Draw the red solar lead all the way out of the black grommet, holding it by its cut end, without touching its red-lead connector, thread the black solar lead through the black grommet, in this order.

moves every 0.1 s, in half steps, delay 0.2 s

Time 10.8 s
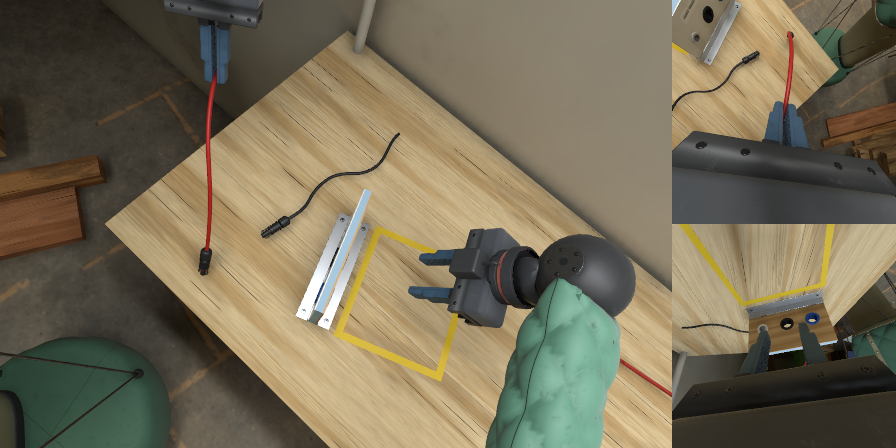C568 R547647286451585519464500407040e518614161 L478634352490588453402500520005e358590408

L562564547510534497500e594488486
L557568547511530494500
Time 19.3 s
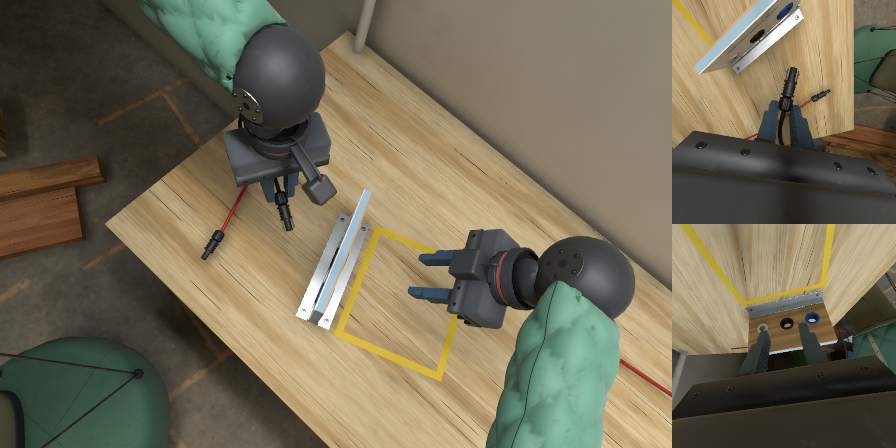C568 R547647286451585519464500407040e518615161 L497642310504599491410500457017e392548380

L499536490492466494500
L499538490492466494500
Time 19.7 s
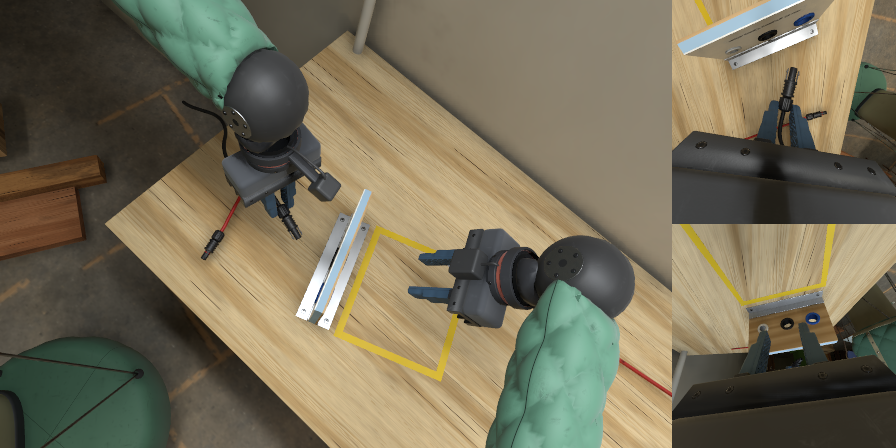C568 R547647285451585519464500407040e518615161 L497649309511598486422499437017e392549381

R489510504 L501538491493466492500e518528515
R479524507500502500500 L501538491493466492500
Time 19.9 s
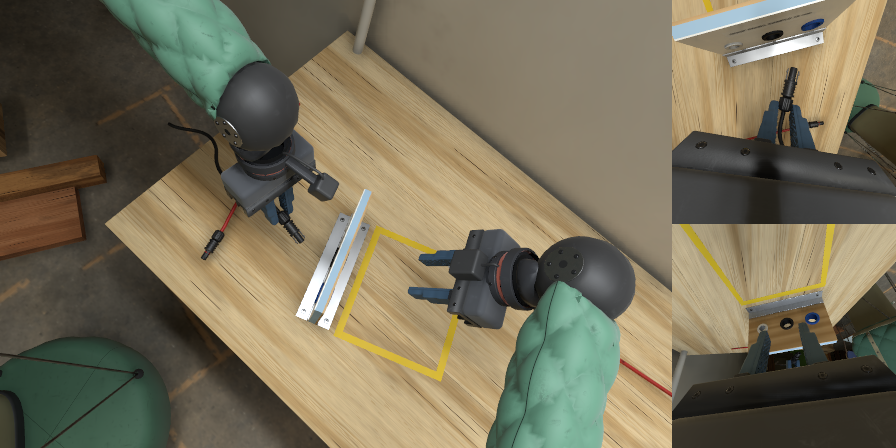C568 R547647285451585520464500407040e518615161 L497654308515598484430499428017e392552384

R473534507 L501536489494466489500e520514502
R469538508 L501534489494468489500e521524508
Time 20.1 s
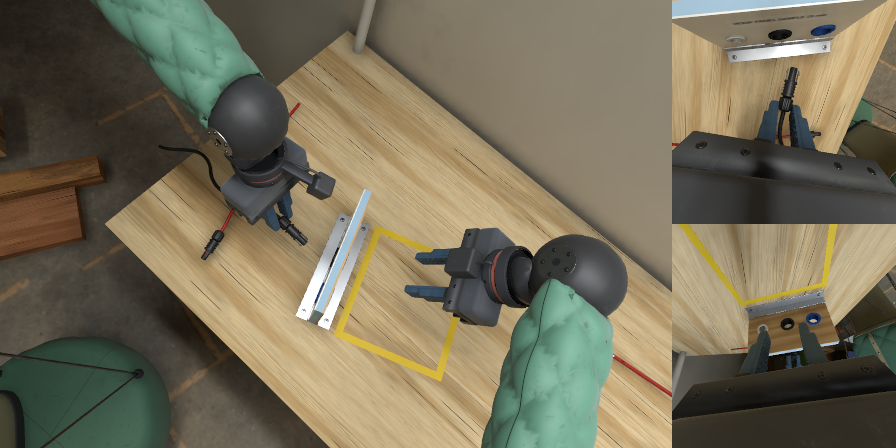C568 R544651287451585520463500407040e518616161 L498659307522596484443499418017e393553384

R464542512 L506536487495470491500e534518500
R466540513 L517530486496474493500e542518495
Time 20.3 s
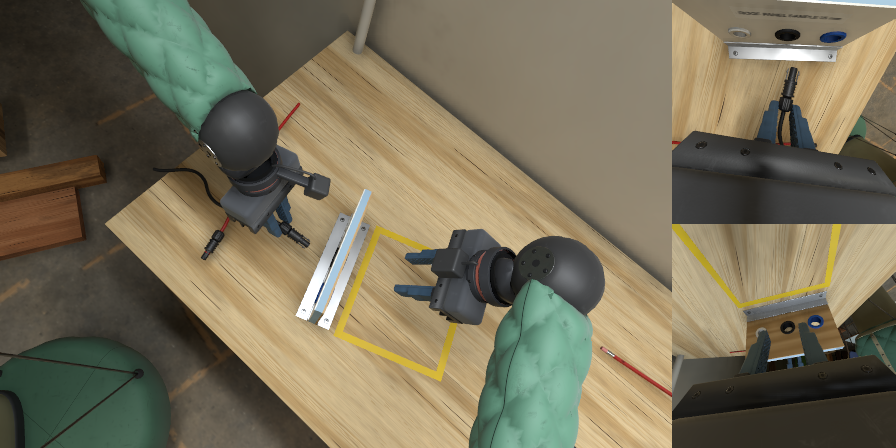C568 R541654288451585520463500407040e519618160 L498663306526595485451500413017e394555385

R470538510 L528518482498482494500e550528498
R475528506500502500500 L532504483e547526497
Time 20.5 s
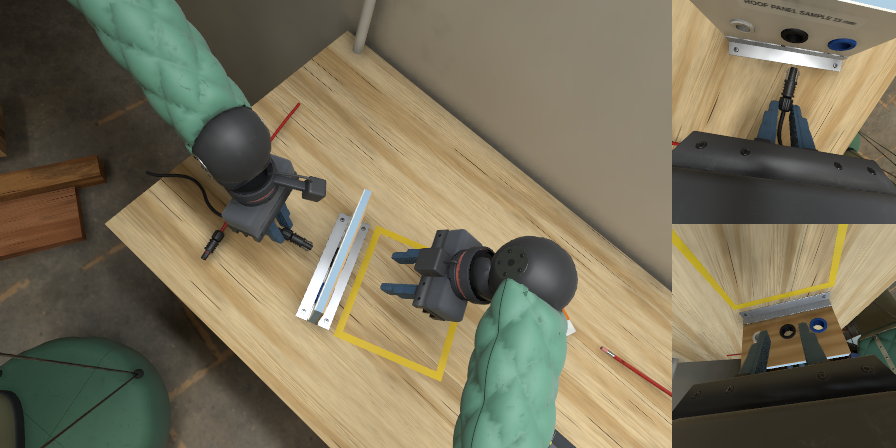C568 R537659289451585520463500407040e519621160 L500667305530594486460499408017e397556384

R484514503 L520498489
hold
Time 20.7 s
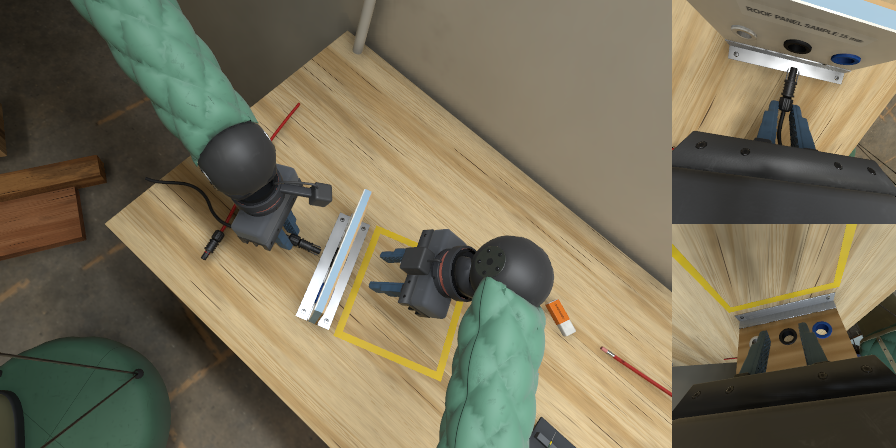C568 R535663291451585520463500407040e519622160 L504668303531594487463500407017e401558384

hold
hold
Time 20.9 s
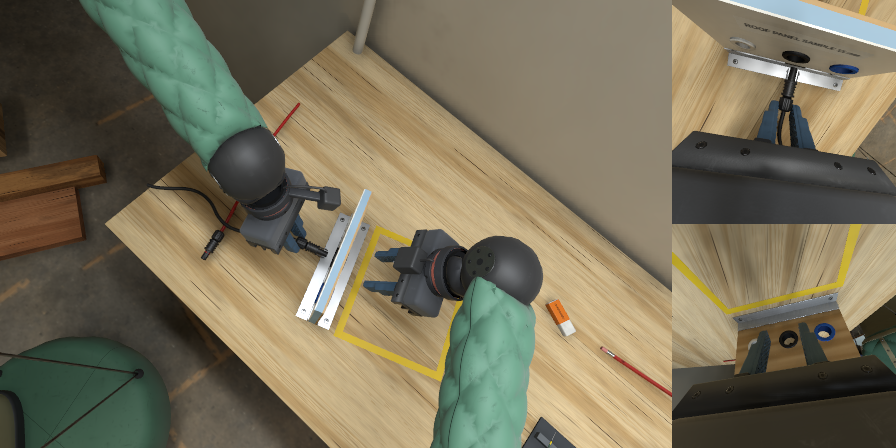C568 R534664291451585520462500407040e519623160 L504668303531594487463500407017e401558384

R492500501500500500497 L508496493500498500500
R486506502500498500495 L518498490
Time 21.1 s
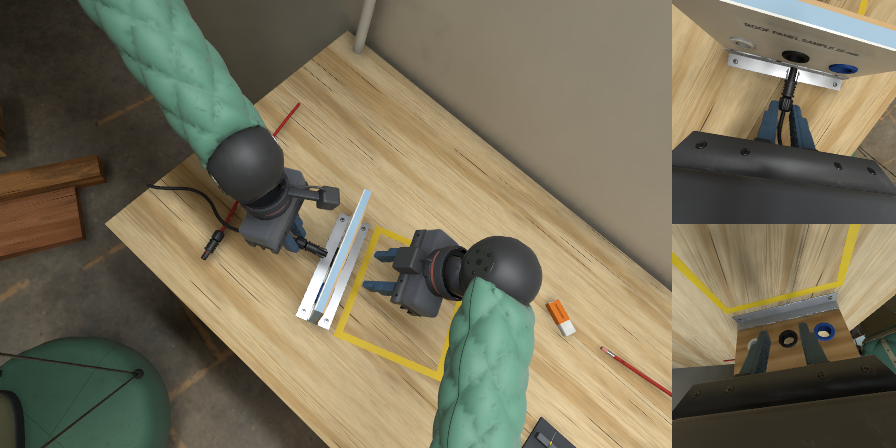C568 R534663291451585520462500407040e519623160 L504667303532594487462500407017e401558384

R482508504 L522498489
R481506506 L521496487
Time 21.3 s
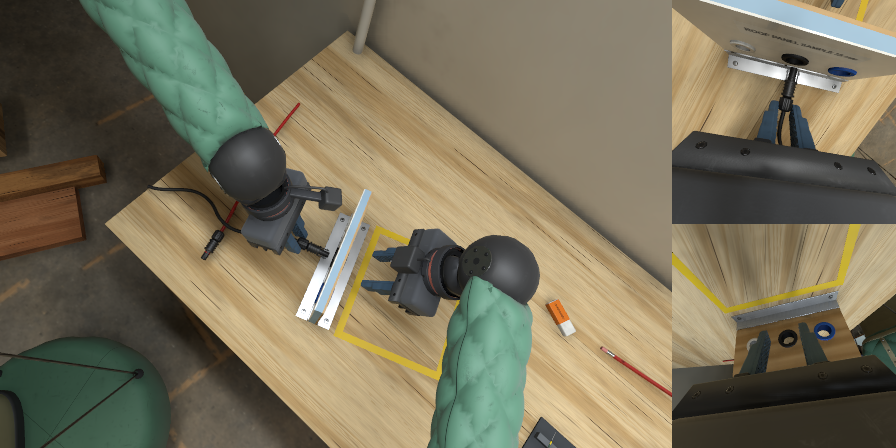C568 R533664291451585520463500407035e519623160 L506667302532594487463499407017e403557382

R479504507 L521496487e535516493
R478504505500500500497 L520496489e533524498
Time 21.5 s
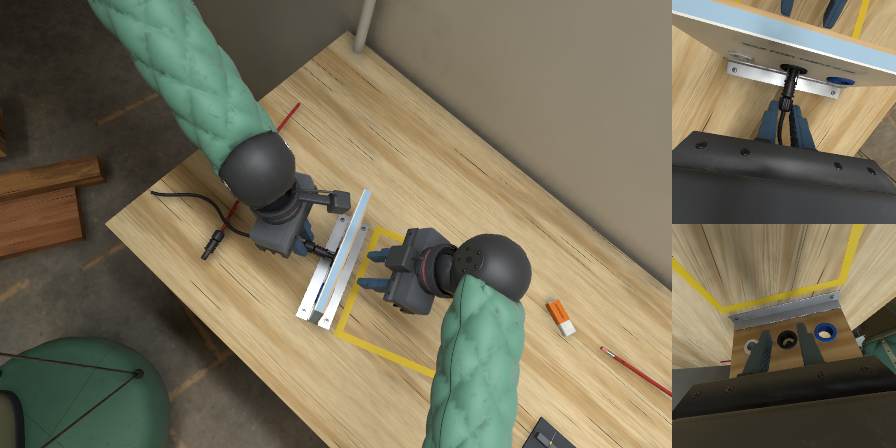C568 R531665292451585520463500407035e519624161 L509668301531594487463499407017e406557381

R480506504e500506513 L520496491e534522495
R485506505 L520496489502500499500e534514489
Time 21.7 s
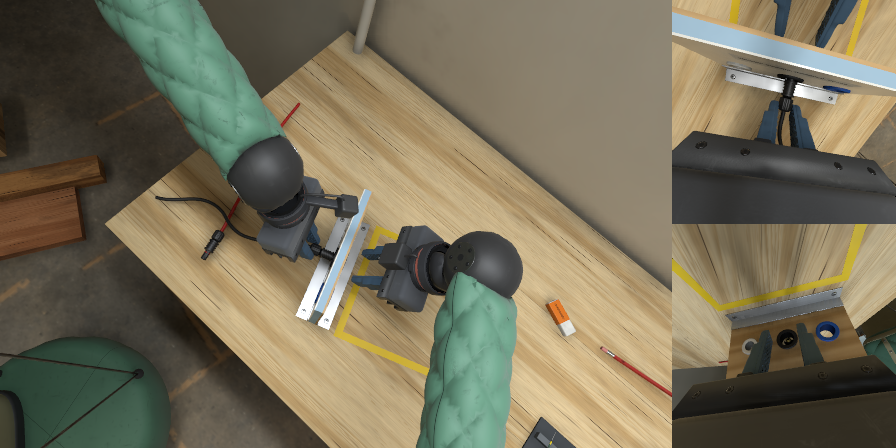C568 R528667293451585519463500407032e519624161 L512667300532594487463499407017e408559381

R490500501 L522498489
L520498489
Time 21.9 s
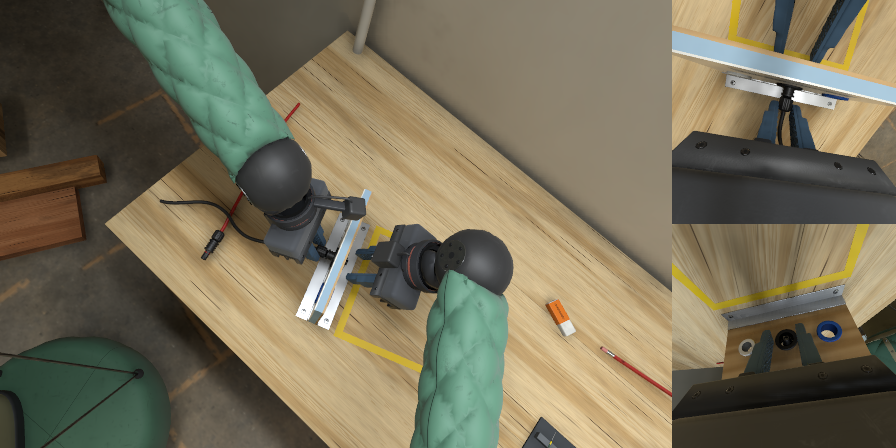C568 R527667294451585519463500407032e519624161 L514667299532594487463500407017e410559380

L510496492
L501496496
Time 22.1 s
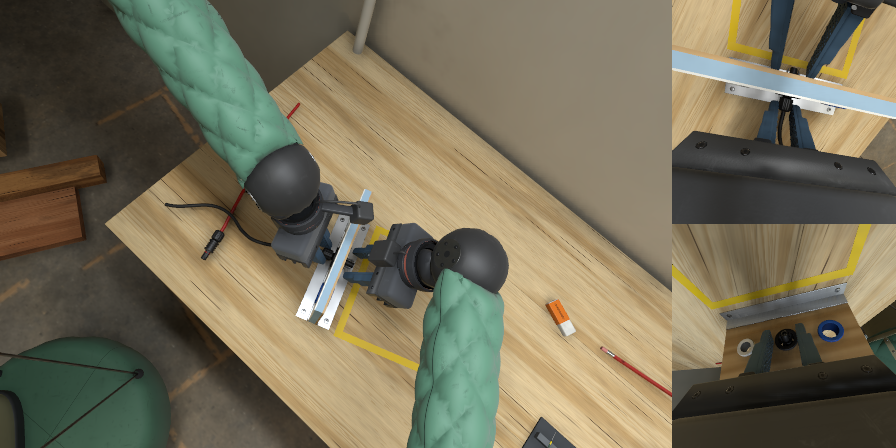C568 R527667294451585520463500407032e519624161 L516668298531594488463500407017e412559379

R496496499500500500468
hold
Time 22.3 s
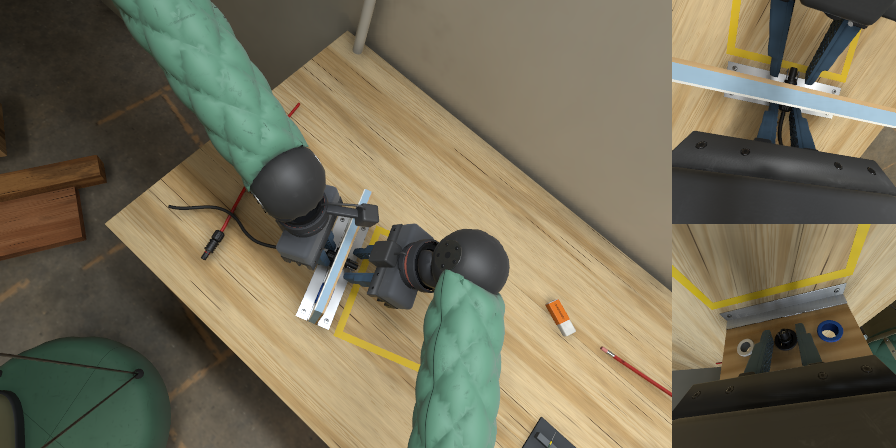C568 R527667294451585520463500407032e519624161 L516668298532594488463500407017e413559378

hold
hold
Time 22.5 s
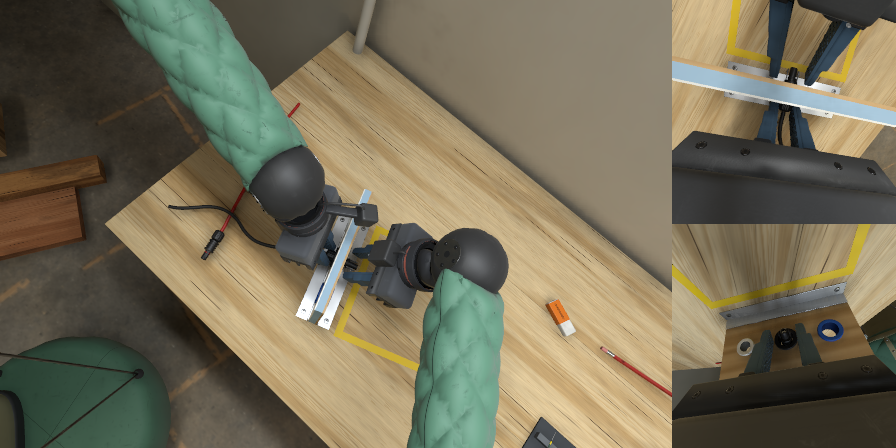C568 R527667294451585519463500407016e519624161 L516667298532594488463500407017e412559378

R499498498
hold
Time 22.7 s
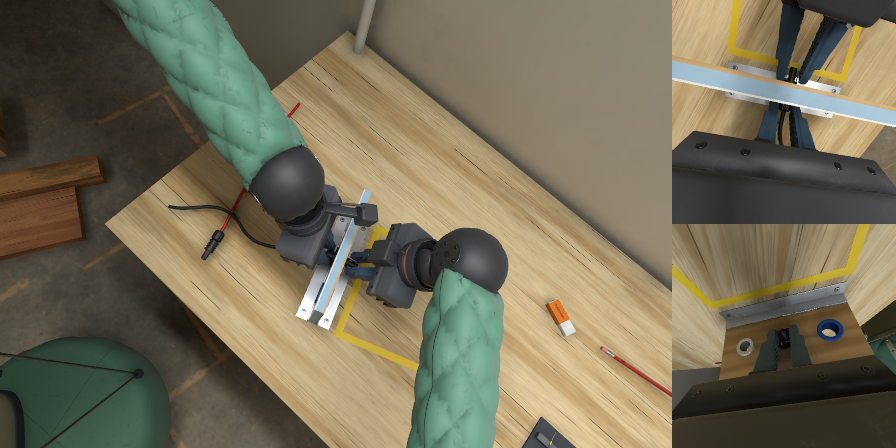C568 R527667294451585519463500407016e519624161 L516668298532594488463500407017e413559378

hold
L499496496500500500523
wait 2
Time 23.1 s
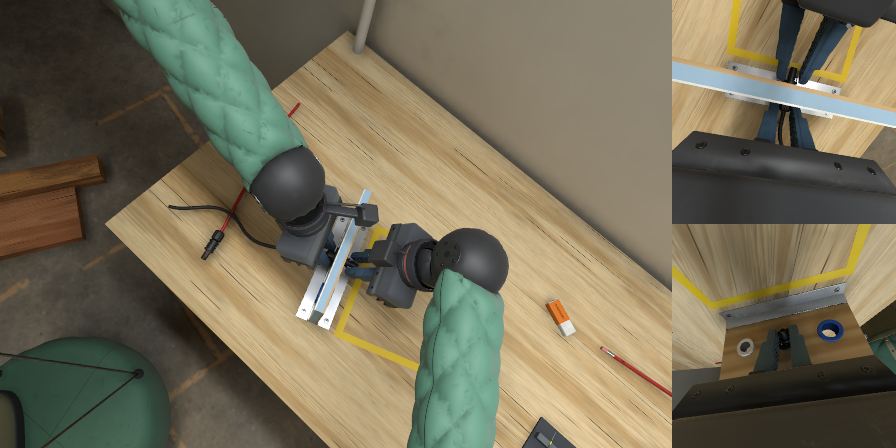C568 R527667294451585519463500407016e519624161 L517668298532594488464500407017e413559378

R497498499502500499500
L497496499
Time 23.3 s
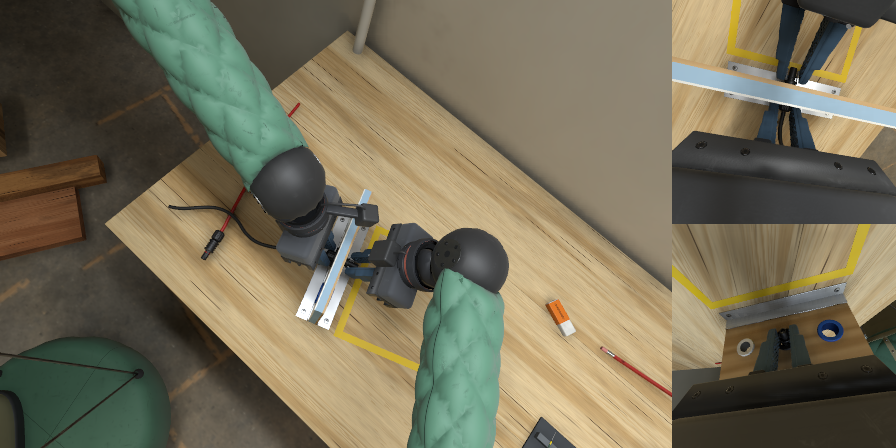C568 R527667294451585519463500407016e519624161 L517668298532594488464500407029e413559378

R499496496
R504496494 L494488500500500500505
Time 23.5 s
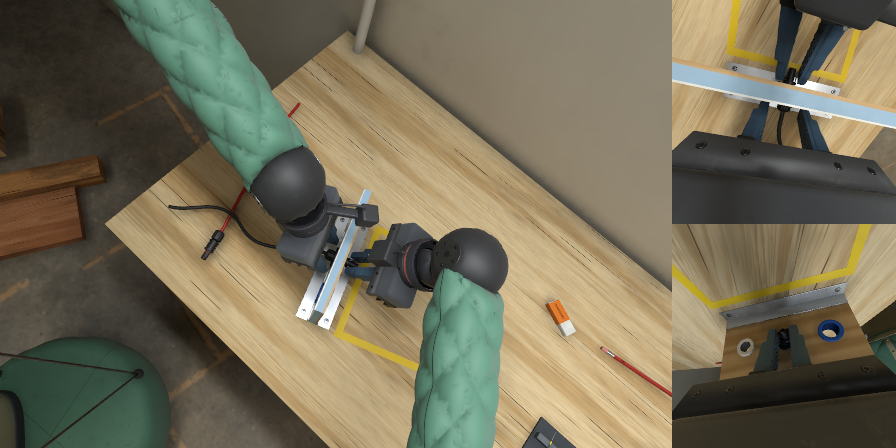C568 R527668294451585520463500407016e519625161 L517667298532594488464500407040e413559378

R514496491 L486472502
R522496489 L475450506500500500505
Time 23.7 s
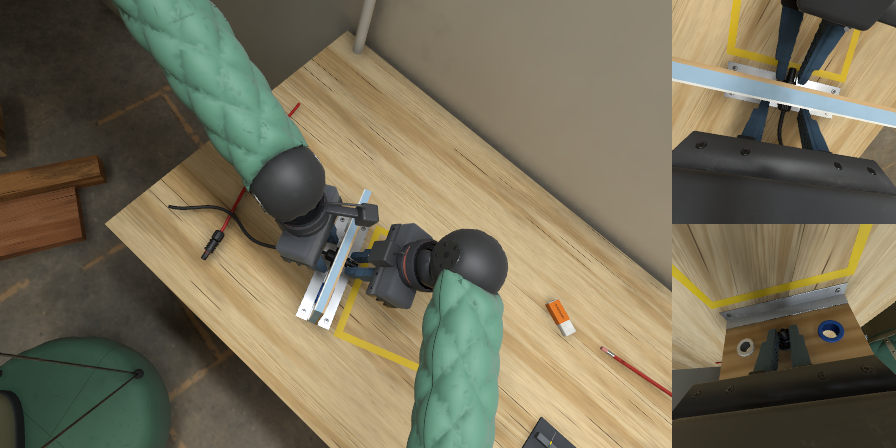C568 R527668294451585520463500407016e519625161 L516667298531594488464500407045e412559379

R525496488 L462428512501500504500
R523496488 L454418515502500508500
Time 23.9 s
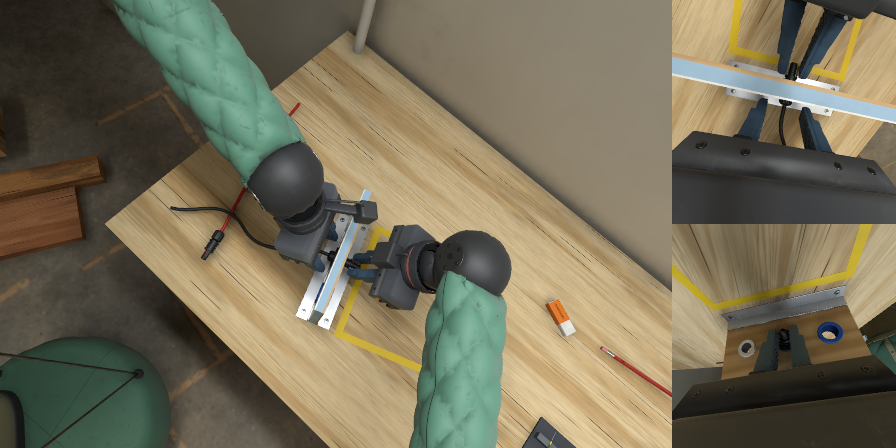C568 R529668293451585520463500407016e519625161 L515664299532594488464500407050e408557380

R523496488 L451416516505500509500
R527498487 L447416519506500511500
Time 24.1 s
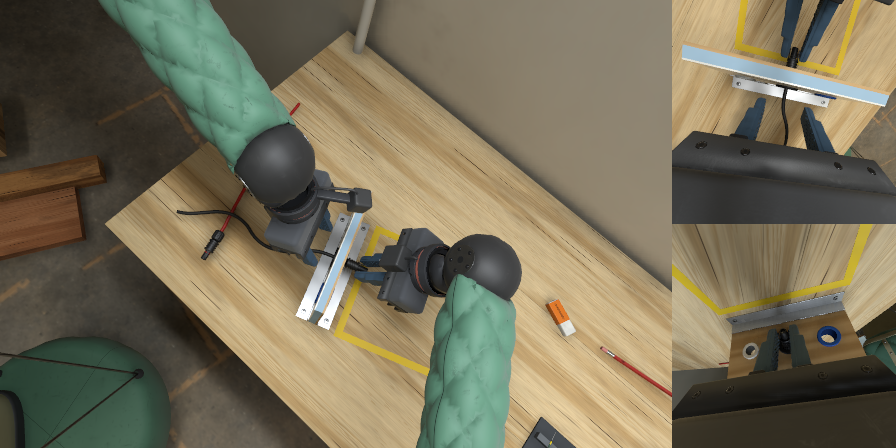C568 R532668292451585520463500407016e519625160 L510655300530595488464500407050e401555382

R529498484 L447418517504500513500e460494513
R536502482 L454430515504500511500
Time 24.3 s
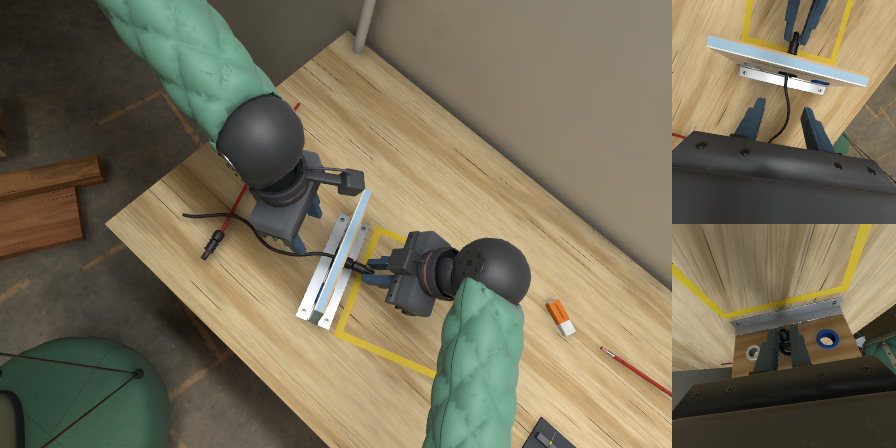C568 R535667291451585520463500407016e519625160 L505646302527596490463500407050e394553383

R548508478501500502500 L464446512503500510500
R553516476501500504500e500516519 L478466505
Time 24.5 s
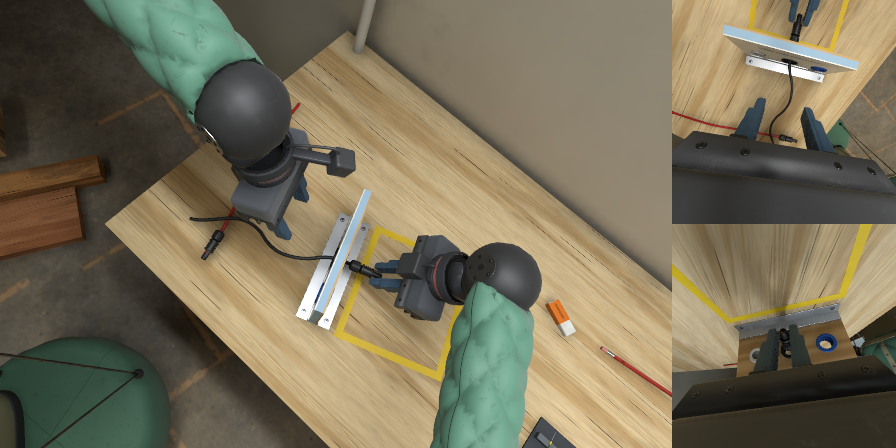C568 R540668289451585520463501407016e519625160 L498636305522597491464500407050e388552385

R555522476501500504500 L492484501
R548528478501500504500 L497496499503500501500
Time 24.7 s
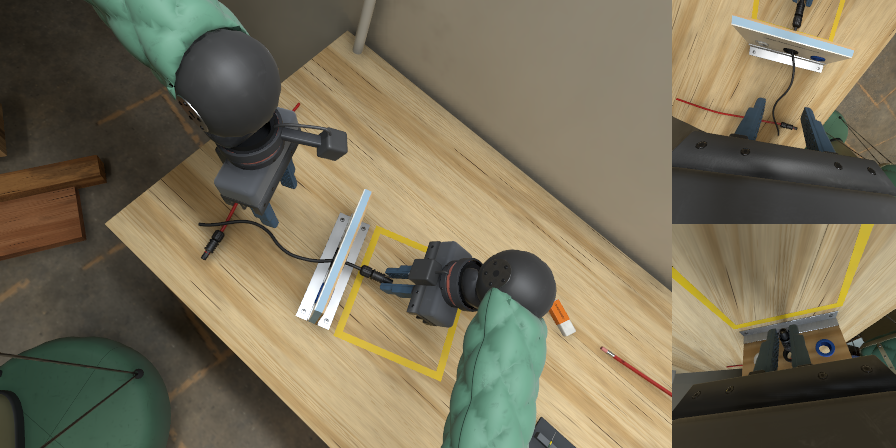C568 R544669287449584520463500407016e519627160 L496633306520598492464500407050e386551385

R538534481503500503500
R529528486503500503500
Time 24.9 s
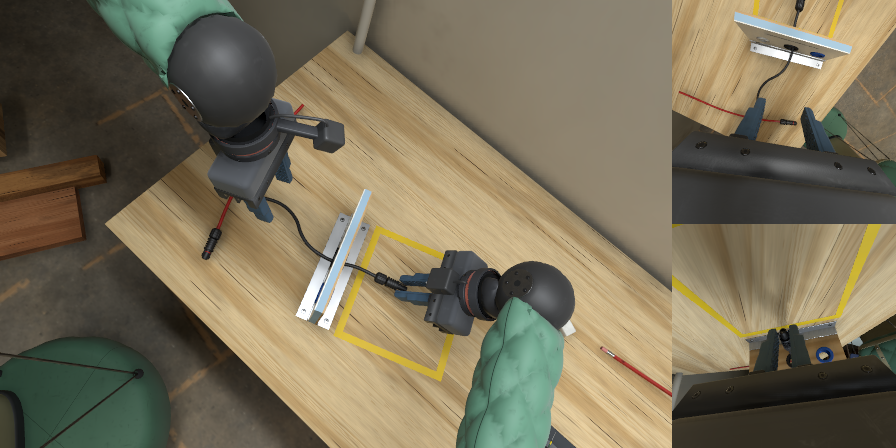C568 R550672285448583521463500407016e519629161 L496632306520598492464500407050e386550385

R522524489
R512518492501500502524
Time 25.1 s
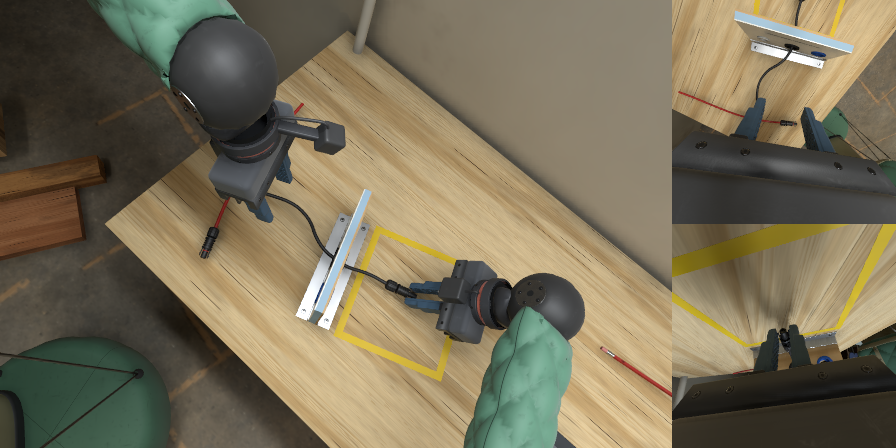C568 R554676283447582522463501407016e519632162 L496633306519598493464500407050e386550385

R504506494
hold
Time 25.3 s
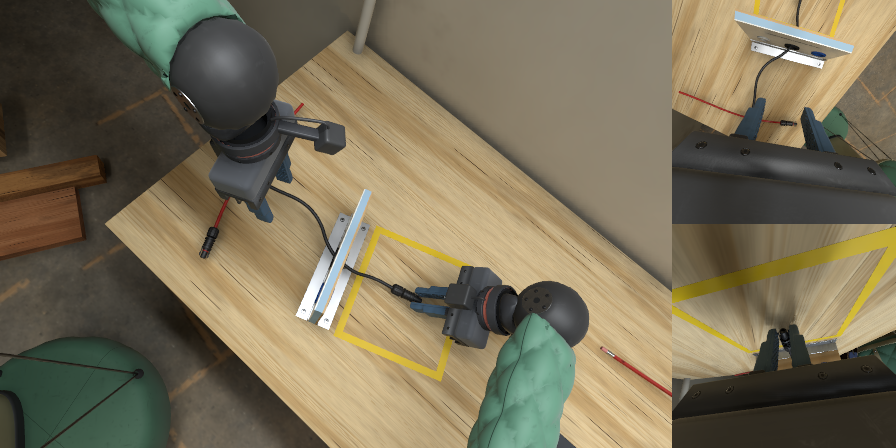C568 R556679282446581522463500407016e519633162 L496632306519598493464500407050e386550385

hold
hold
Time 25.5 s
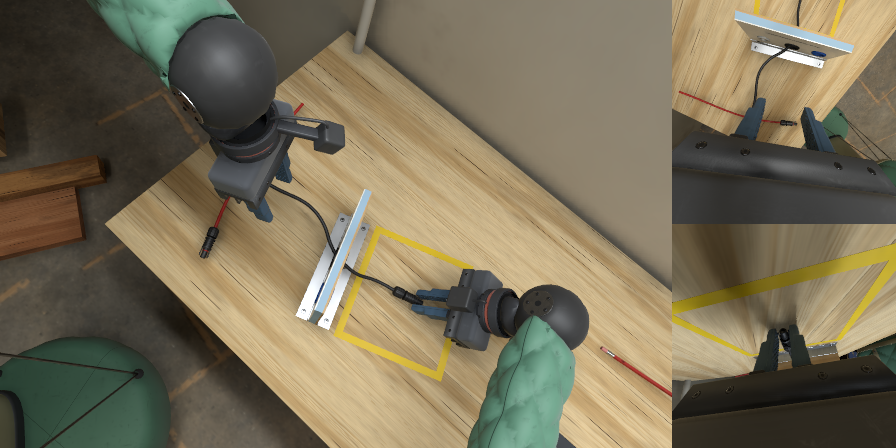C568 R557679282445581522463500407030e519633162 L496632306519598493464500407050e386550385

hold
hold
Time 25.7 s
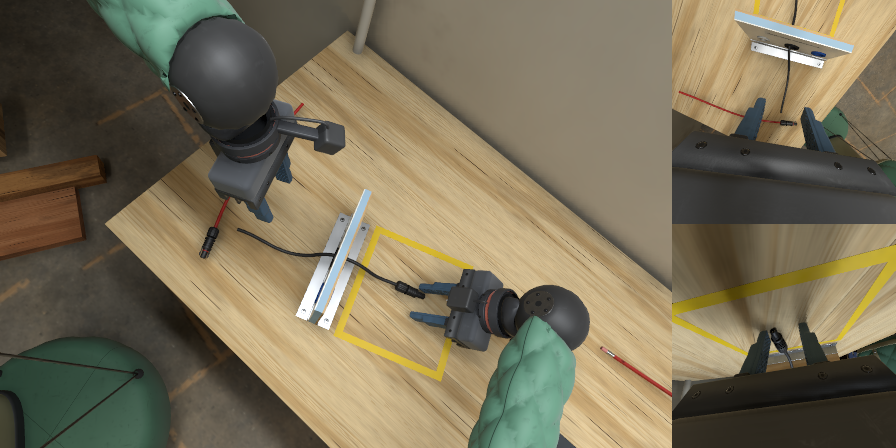C568 R557679282445581522463500407040e519633162 L496632306519598493464500407050e386550385

hold
R501478496499500496500
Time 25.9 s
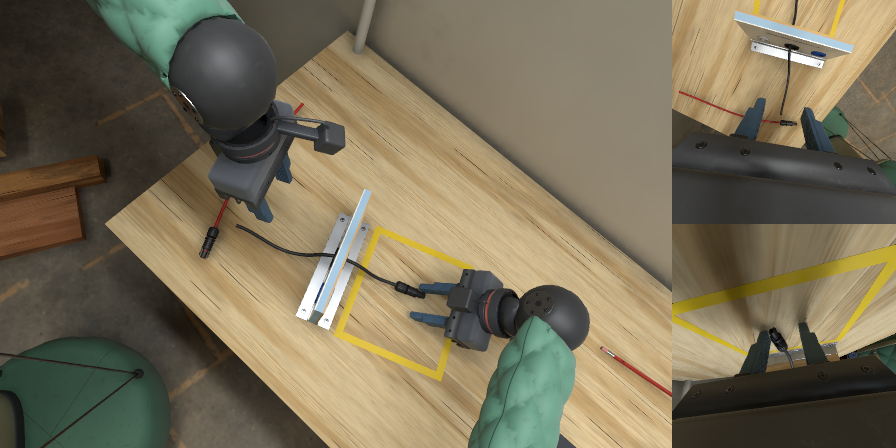C568 R557679282445581522463500407040e519633162 L496632306519598493464500407050e386550385

R506456494498500492505
R514430491496500489500e500454521 Le516504497
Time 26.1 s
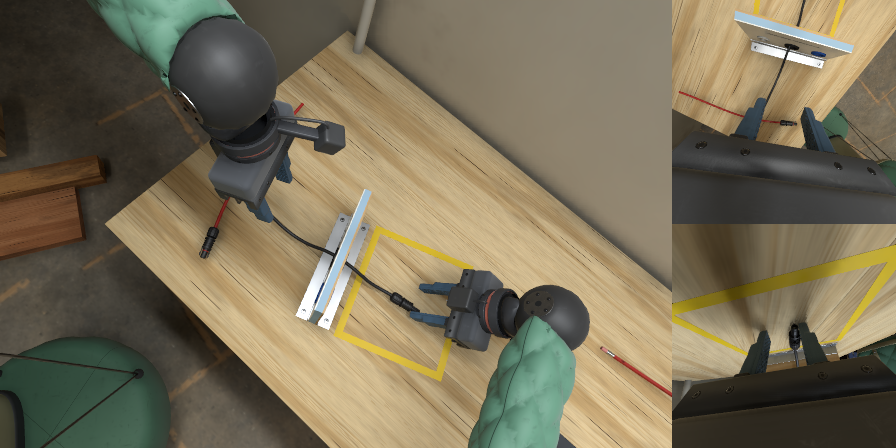C568 R557679282446581522463500407040e519633162 L496633306519598493464500407050e386550385

R518414490493500485504e499438521
R520402489493500484500e497438524
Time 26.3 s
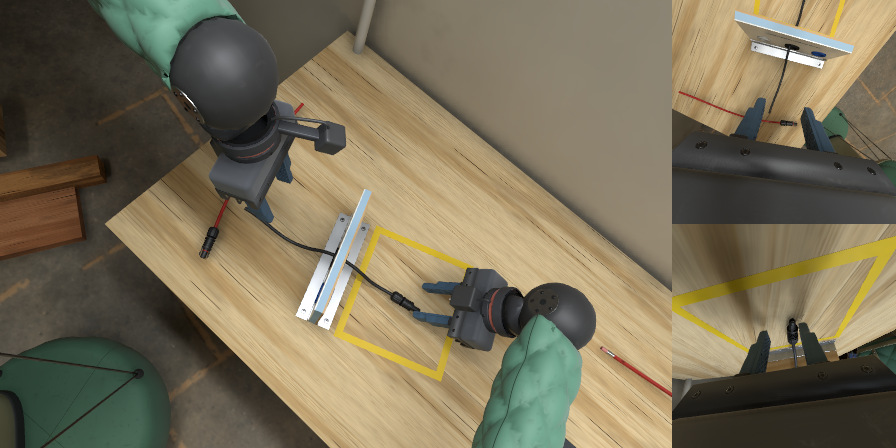C568 R558674281448583521463500407045e519627162 L496633306519598493464500407050e386550385

R518406490493500485500e496446527
R516424491496500489500e498458526
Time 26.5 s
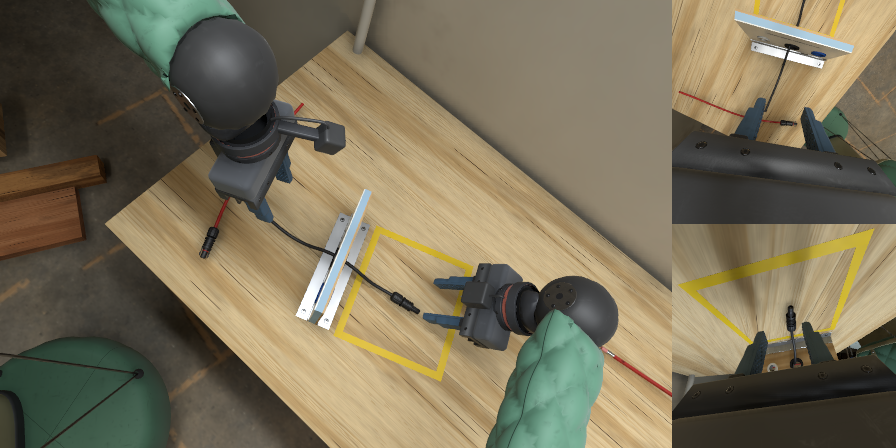C568 R560664281453586519463500407048e519619162 L496633306519598493464500407050e386551384

R510450492497500490500e496472520 L499498496
R504474494e498488520
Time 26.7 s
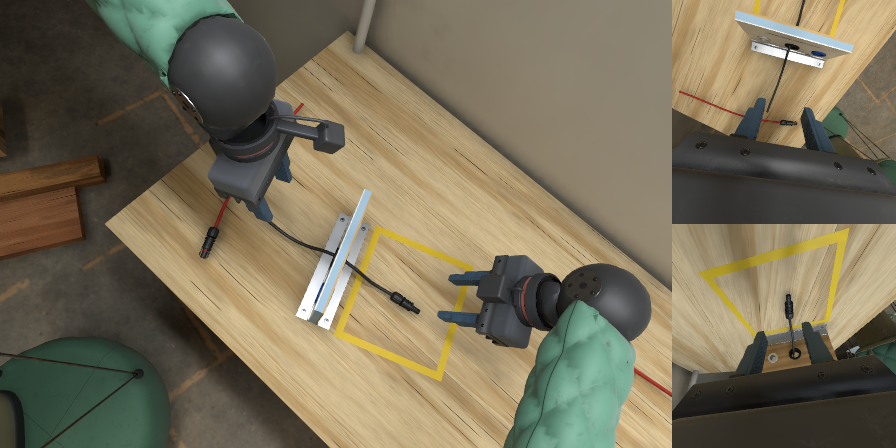C568 R562654280458589517463500407048e518613163 L495632306519598493464500407050e386551384

Re500504521
hold
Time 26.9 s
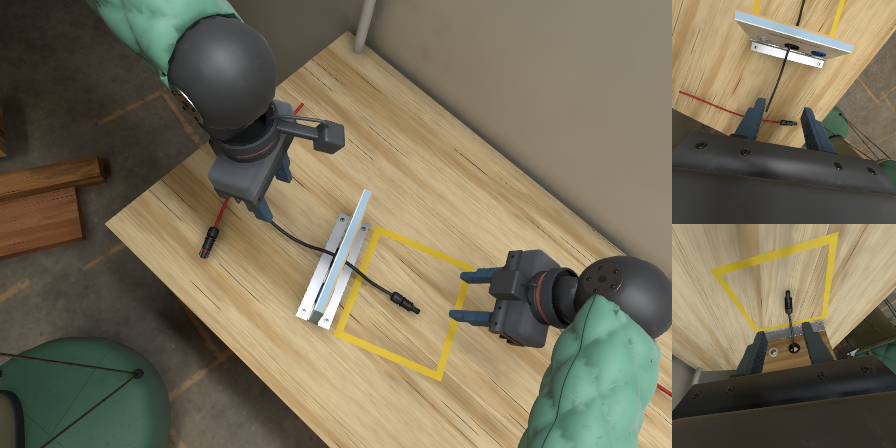C568 R564650279461591516463500407048e518611163 L496633306519598493464500407050e386551384

hold
hold
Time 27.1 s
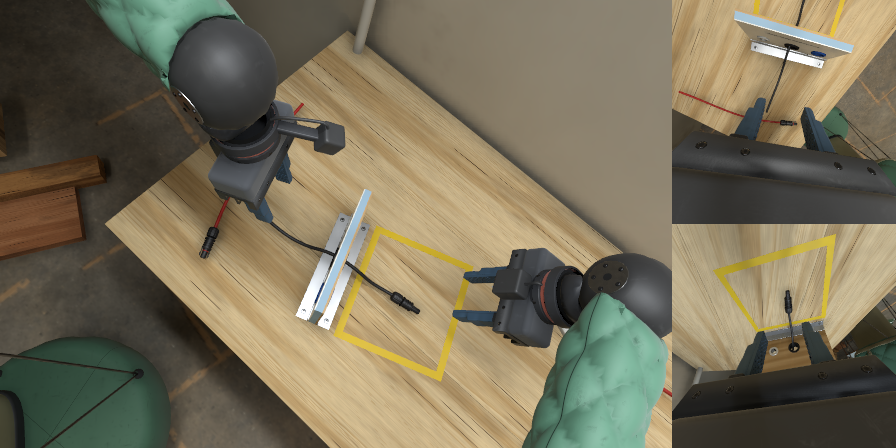C568 R564649279461591516463500407048e518611163 L496632306519598493464500407050e386551384

hold
hold
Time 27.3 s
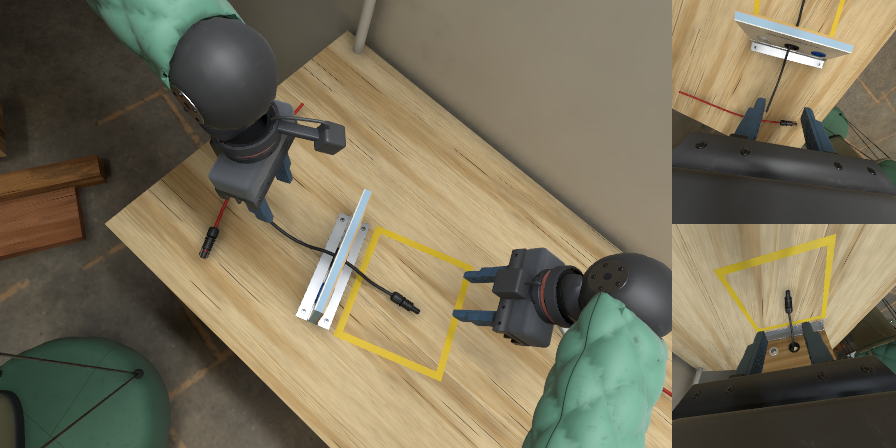C568 R564650279461591516463500407048e518611163 L496632306519598493464500407050e386551384

hold
hold
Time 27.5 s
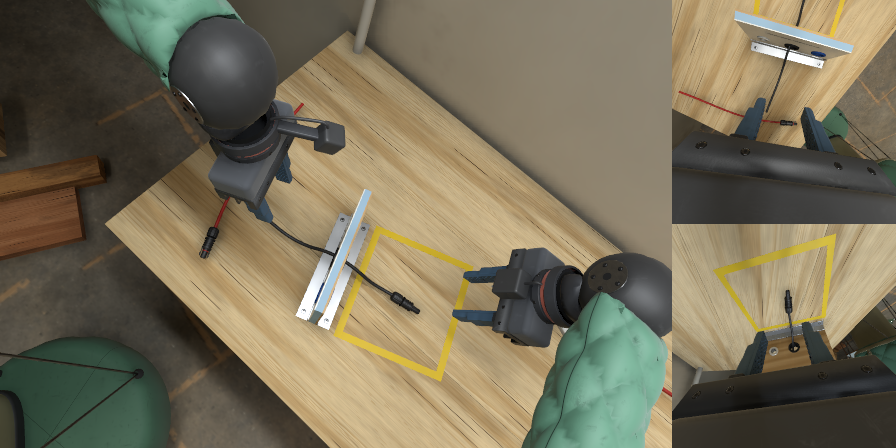C568 R564649279461591516463500407048e518611163 L496632306519598493464500407050e386551384

R497496499
hold
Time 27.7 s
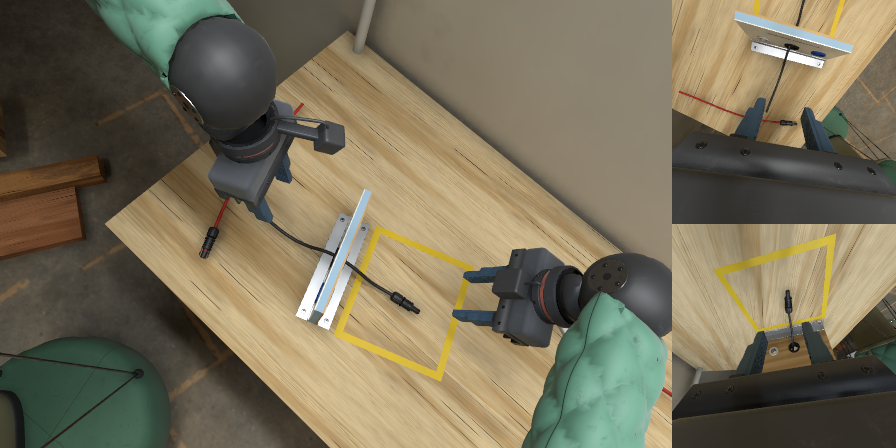C568 R564650279461591516463500407048e518611163 L496632306519598493464500407050e386551384

hold
